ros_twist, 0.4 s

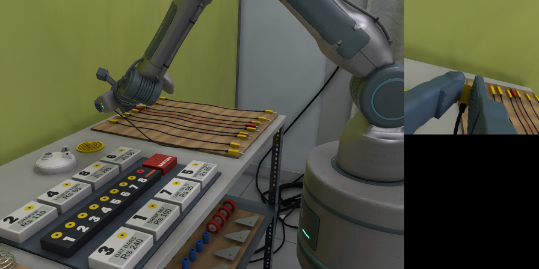R 690 -265 989, 56 -75 -36, -69 -66 30, 10. Base. Camera 395 750 1283, 2 -93 -36, -100 -2 0

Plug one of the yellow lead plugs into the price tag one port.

twist: {linear: {x: -0.100, y: 0.220, z: 0.009}, angular: {x: 0.06, y: 0.67, z: -0.22}}
gripper: {position: 0.000}
cmd_vel: {linear: {x: 0.000, y: 0.000}, angular: {z: 0.000}}
